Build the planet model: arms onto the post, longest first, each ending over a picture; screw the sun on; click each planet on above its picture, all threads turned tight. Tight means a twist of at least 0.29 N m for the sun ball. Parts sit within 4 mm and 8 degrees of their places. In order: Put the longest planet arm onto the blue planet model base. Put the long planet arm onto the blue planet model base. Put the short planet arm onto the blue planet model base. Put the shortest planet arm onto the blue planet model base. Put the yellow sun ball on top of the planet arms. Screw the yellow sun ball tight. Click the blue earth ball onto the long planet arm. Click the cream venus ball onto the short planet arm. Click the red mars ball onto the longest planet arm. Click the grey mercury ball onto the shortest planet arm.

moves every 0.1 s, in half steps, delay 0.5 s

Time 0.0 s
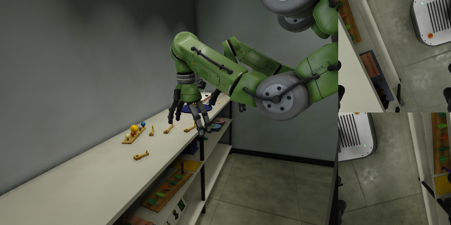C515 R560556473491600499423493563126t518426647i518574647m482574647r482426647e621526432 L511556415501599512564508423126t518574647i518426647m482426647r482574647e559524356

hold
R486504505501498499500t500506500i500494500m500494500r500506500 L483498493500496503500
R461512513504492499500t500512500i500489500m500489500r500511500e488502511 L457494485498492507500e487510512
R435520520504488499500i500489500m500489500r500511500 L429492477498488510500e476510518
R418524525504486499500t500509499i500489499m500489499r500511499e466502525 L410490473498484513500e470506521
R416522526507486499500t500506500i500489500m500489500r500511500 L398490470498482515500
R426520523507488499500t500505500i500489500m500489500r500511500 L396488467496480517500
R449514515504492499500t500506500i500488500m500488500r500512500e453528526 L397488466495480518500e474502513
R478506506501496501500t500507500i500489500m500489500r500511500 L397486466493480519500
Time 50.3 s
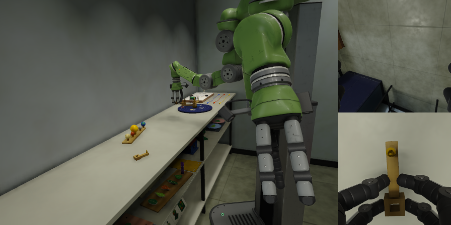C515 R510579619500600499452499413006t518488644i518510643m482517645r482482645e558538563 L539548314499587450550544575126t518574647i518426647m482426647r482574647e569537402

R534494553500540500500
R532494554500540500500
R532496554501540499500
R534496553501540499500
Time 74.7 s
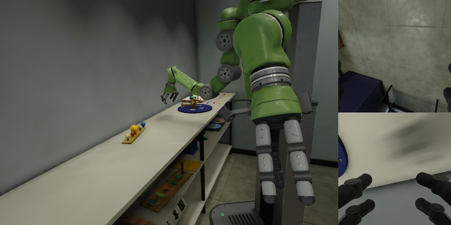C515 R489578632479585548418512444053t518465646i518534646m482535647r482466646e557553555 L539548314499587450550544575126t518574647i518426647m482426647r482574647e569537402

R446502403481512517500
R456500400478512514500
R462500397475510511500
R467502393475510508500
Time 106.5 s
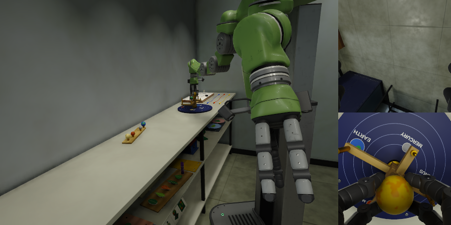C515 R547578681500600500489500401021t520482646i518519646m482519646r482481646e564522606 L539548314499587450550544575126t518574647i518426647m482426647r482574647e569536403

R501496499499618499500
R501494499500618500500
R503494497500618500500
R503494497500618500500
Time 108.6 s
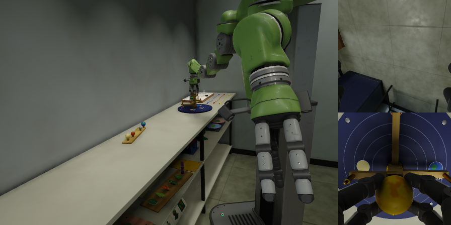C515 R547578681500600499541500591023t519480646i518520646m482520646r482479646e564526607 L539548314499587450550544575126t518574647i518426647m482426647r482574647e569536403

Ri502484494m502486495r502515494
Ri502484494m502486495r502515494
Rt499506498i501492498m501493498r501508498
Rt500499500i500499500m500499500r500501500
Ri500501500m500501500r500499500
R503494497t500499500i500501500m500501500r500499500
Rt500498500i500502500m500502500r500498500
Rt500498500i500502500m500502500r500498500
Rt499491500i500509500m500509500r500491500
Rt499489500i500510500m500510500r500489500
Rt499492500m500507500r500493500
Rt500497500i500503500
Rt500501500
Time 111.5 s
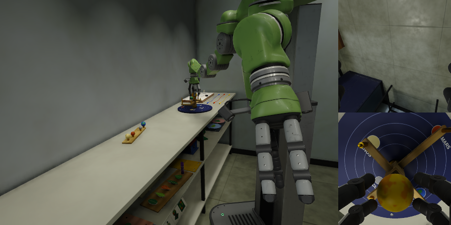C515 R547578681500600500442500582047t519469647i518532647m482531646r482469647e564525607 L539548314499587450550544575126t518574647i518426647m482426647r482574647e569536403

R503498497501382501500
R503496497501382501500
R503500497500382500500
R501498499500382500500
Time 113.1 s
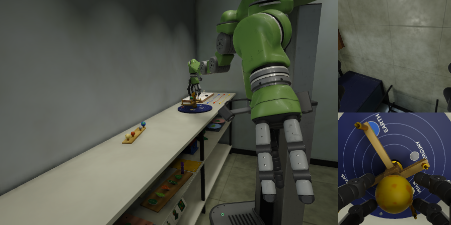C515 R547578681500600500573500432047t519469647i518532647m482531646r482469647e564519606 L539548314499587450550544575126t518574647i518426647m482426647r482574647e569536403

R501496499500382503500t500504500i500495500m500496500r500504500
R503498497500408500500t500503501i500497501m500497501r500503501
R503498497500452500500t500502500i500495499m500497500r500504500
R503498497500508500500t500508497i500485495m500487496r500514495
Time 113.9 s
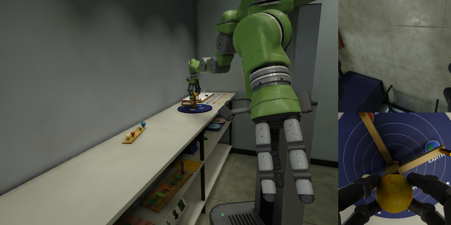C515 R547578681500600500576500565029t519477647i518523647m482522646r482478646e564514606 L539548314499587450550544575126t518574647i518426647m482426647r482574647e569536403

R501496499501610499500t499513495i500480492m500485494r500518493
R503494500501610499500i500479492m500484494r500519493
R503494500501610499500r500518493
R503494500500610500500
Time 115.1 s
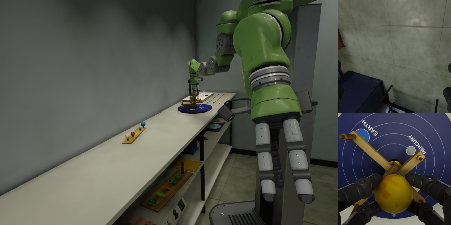C515 R547578681500600499524500403026t519479645i518521646m482519645r482480645e564521606 L539548314499587450550544575126t518574647i518426647m482426647r482574647e569536403

R506494498500610500500
R506494498499610499500
R504494496499610499500
R504494496500612500500
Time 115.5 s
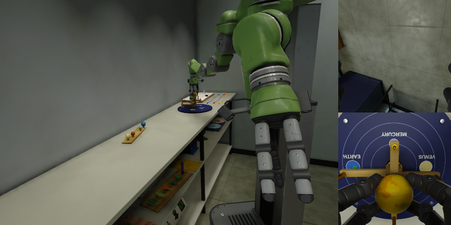C515 R547578681500600500441500419026t519479645i518521646m482519645r482480645e564524606 L539548314499587450550544575126t518574647i518426647m482426647r482574647e569536403

R504494496500612500500
R504494496500610500500
R504494496500610500500
R503494495500610500500
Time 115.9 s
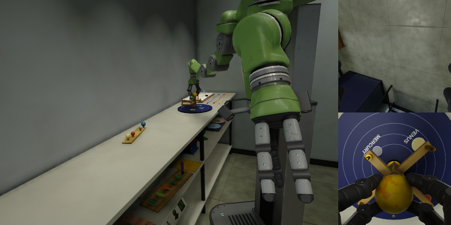C515 R547578681500600500403500475026t519479645i518521646m482519645r482481645e564524606 L539548314499587450550544575126t518574647i518426647m482426647r482574647e569536403

R503494495499610499500i500478491m500485495
R503494495499610499500
R502494496500612500500
R502494496500588500500
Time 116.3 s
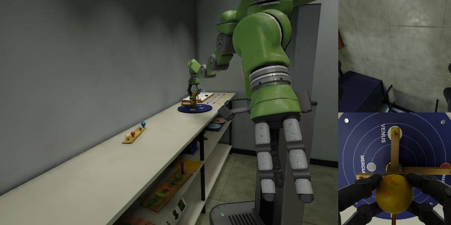C515 R547578681500600500419500558026t519479645i518521646m482519645r482481645e564526606 L539548314499587450550544575126t518574647i518426647m482426647r482574647e569536403

R502494496500546500500
hold
hold
Rt500510496i500484494m500488496r500512495
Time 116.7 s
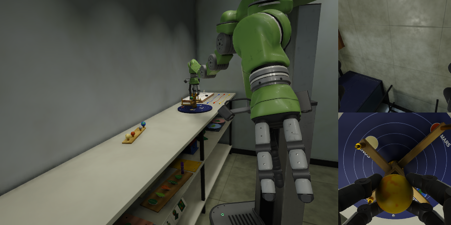C515 R548578681500600500483500599026t518479645i518521646m482519645r482481645e564526606 L539548314499587450550544575126t518574647i518426647m482426647r482574647e569536403

Rt500503499i500494499m500496499r500504499
R500492497t500499500i500501500m500501500r500499500
Rt500499500i500501500m500501500r500499500
R500494497t500498500i500501500m500502500r500498500
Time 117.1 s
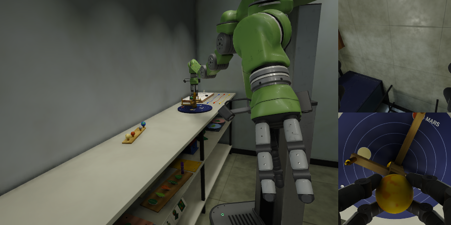C515 R548578681500600500503500600026t518478645i518521646m482519645r482481645e564526606 L539548314499587450550544575126t518574647i518426647m482426647r482574647e569536403

Rt500498500i500501500m500502500r500499500
Rt500494500i500506500m500506500r500494500
Rt500494500i500508499m500509500r500491500
Rt500495501i500507500r500490501
Ri500503501m500505501r500495501
Ri500501501
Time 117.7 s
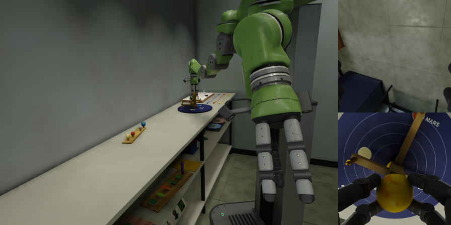C515 R547578681500600500503500600032t519476646i518524646m482522646r482478646e564526607 L539548314499587450550544575126t518574647i518426647m482426647r482574647e569536403

hold
hold
hold
R501498499500494500500
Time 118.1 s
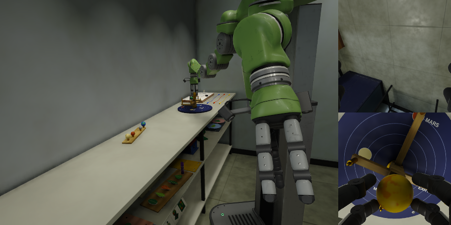C515 R547578681500600500503500600045t519470646i518531646m482530646r482469646e564526607 L539548314499587450550544575126t518574647i518426647m482426647r482574647e569536403

R501498499500464500500
R501498499501428501500
R503498497501408501500
R503498497500404500500t500503500i500497500m500497500r500503500
R501498499500404500500i500496499m500496499r500504499
R501498499500404500500t500508498i500488497m500488497r500512497
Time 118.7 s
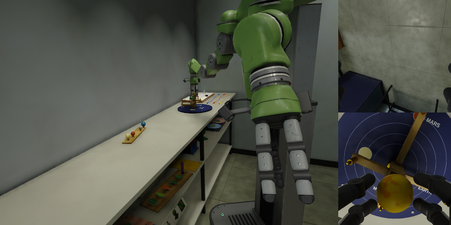C515 R547578681500600500494500600046t519469647i518531647m482532647r482469647e564526607 L539548314499587450550544575126t518574647i518426647m482426647r482574647e569536403

R501498499500404500500t500501500i500498500m500498500r500502500
R501498499500404500500t500506499i500492499m500493499r500507499
R503498497499404501500t500509498i500487497m500488497r500512497
R503498497499410501500t500516495i500478492m500478493r500521493
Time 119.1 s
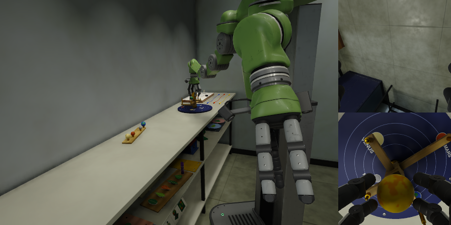C515 R547578681500600500440500580044t519470647i518530647m482531647r482470647e564526606 L539548314499587450550544575126t518574647i518426647m482426647r482574647e569536403

R503498497500442500500t500514495i500480492m500480493r500520493
Rt499511496
Rt499509497i500481493r500520493
R503494497500506500500
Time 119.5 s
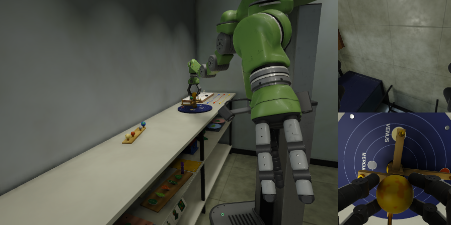C515 R547578681500600500401500516028t519478645i518522646m482523645r482478645e564525606 L539548314499587450550544575126t518574647i518426647m482426647r482574647e569536403

R503494497500544500500
R503494497500586500500
R504494499500610500500
R504494502501610499500
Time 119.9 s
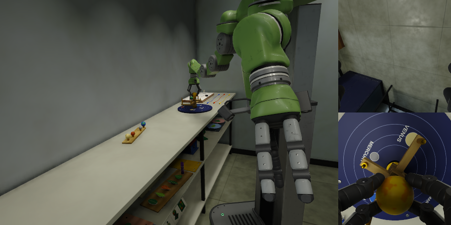C515 R547578681500600500400500491022t519481644i518520645m482520645r482479645e564525606 L539548314499587450550544575126t518574647i518426647m482426647r482574647e569536403

R506494500501574499500t499509497i500485494r500519493
hold
R504492499
hold
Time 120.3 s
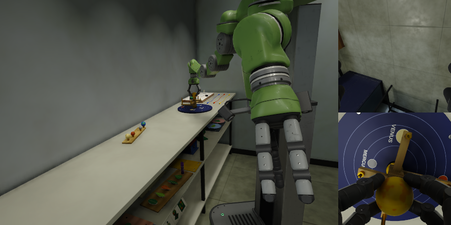C515 R547579681500600499408500539019t519482645i518517645m482522645r482479645e564525606 L539548314499587450550544575126t518574647i518426647m482426647r482574647e569536403

R504492499501508501500
R504492499501530501500
R504492499500554500500
R504492499500568500500
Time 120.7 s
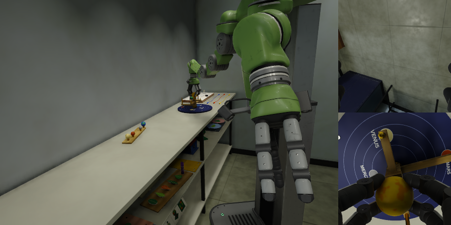C515 R547579681500600499424501565020t519482645i518518645m482521645r482480645e564526606 L539548314499587450550544575126t518574647i518426647m482426647r482574647e569536403

R504492499501568499500
R504492499503546500500
R504492499501522501500
R504492499500508500500
hold
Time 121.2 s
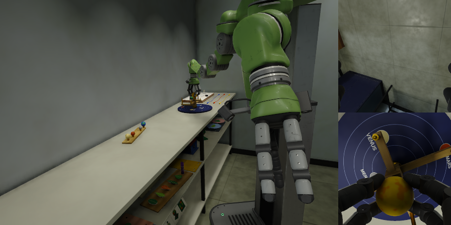C515 R547579681500600499441501581020t519481645i518518645m482520645r482481645e564526607 L539548314499587450550544575126t518574647i518426647m482426647r482574647e569536403

hold
R504490499501502501500t500508497i500488496m500487496r500512496
R504490499501500501500t500503499i500496499m500495499r500504499
Rt500499500i500501500m500501500r500499500
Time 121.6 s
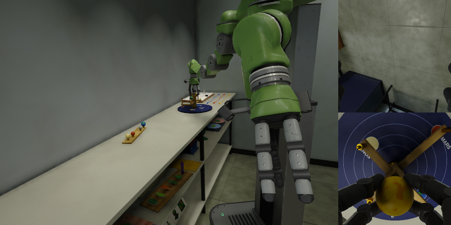C515 R547579681500600500463500593021t519481645i518518645m482520645r482481645e564526606 L539548314499587450550544575126t518574647i518426647m482426647r482574647e569536403

Rt500499500m500501500r500499500
Rt500498500i500501500m500502500r500499500
Ri500501499m500502499r500499499
Rt500495500i500505500m500506500r500495500
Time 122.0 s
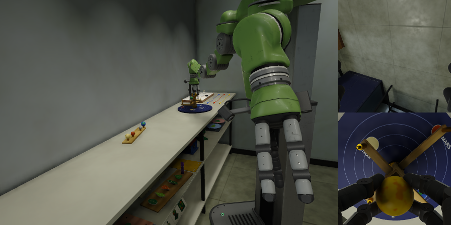C515 R547579681500600499462501593021t519481645i518518645m482520645r482481645e564526607 L539548314499587450550544575126t518574647i518426647m482426647r482574647e569536403

Rt499491501i500509500m500509501r500491500
Rt499489500i500510500m500507501r500490500
Rt500494501i500506501r500494501
Ri500502500
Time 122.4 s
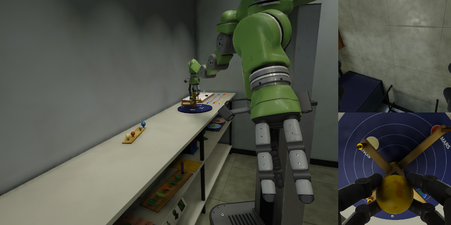C515 R547578681500600500463500593028t519478646i518522646m482523646r482477646e564526607 L539548314499587450550544575126t518574647i518426647m482426647r482574647e569536403

Rt500501500
Rt500501500i500499500r500501500
hold
hold
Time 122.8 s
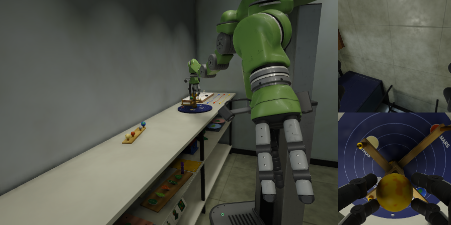C515 R547578681500600500463500593044t518470646i518530646m482530646r482470646e564525607 L539548314499587450550544575126t518574647i518426647m482426647r482574647e569536403

hold
hold
R501500499
hold
R501500499
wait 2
R501482499t500502500i500498500m500498500r500503500
R500468497500498500500t500504499i500494499m500495499r500506499
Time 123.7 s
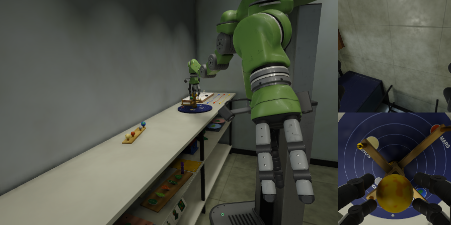C515 R547578681500600500463500593047t518468647i518532646m482531646r482468647e564526607 L539548314499587450550544575126t518574647i518426647m482426647r482574647e569536403

R498456494503494500500t500502500i500498500m500499500r500502500
R492454488503488500500t500505499i500494499m500494499r500506499
R485460484504478502500t500500501i500501501m500501501r500499501
R479474479506470500500
R473490473508464501500
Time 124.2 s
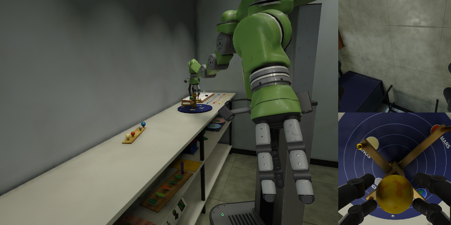C515 R547577681500600500463500593046t518469647i518531646m482531646r482469647e564525607 L539548314499587450550544575126t518574647i518426647m482426647r482574647e569536403

R470496473508462501500t500499500
R472502471508462501500
R470502473508462501500
R472504471508460501500
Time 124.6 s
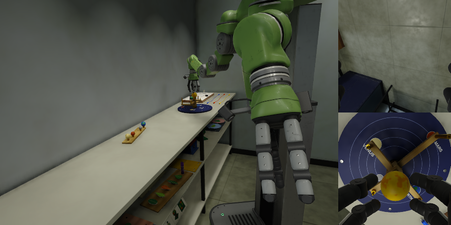C515 R545569680499600502455498589037t518473646i518527646m482526646r482474646e563525606 L539548314499587450550544575126t518574647i518426647m482426647r482574647e569536403

R470502473510460499500
R472504471510462499500
R472504474510462499500
R472504474509462498500
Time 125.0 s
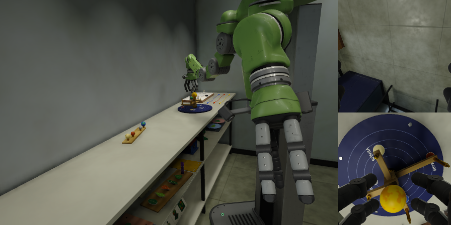C515 R538568674498600509431492572042t518471647i518529647m482529647r482471647e561533598 L539548314499587450550544575126t518574647i518426647m482426647r482574647e569536403

R472502474510462496500
R472502471511462498500
R472504471511462498500
R470504473510460496500
